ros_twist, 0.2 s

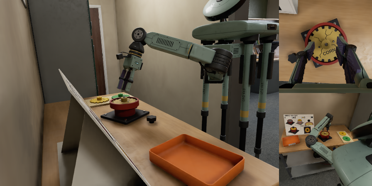R 804 -77 145, 39 -5 -92, -12 -99 1, 52. Camera 1252 691 317, -55 -80 -22, -81 58 -5

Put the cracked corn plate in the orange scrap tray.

twist: {linear: {x: 0.002, y: -0.008, z: 0.001}, angular: {x: 0.01, y: -0.01, z: -0.04}}
gripper: {position: 0.052}
